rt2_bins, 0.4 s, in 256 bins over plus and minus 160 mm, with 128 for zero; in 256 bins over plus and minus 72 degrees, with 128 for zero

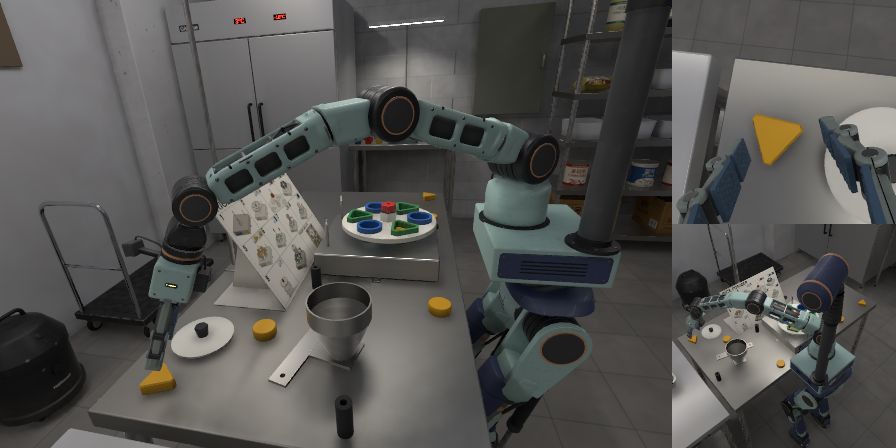R 693 419 80, 36 15 -92, 39 -92 0, 69. Base. Camera 257 839 502, 22 -90 -38, -98 -21 -6

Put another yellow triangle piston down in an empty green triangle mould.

0 133 134 123 128 127 129 128 128 128 128
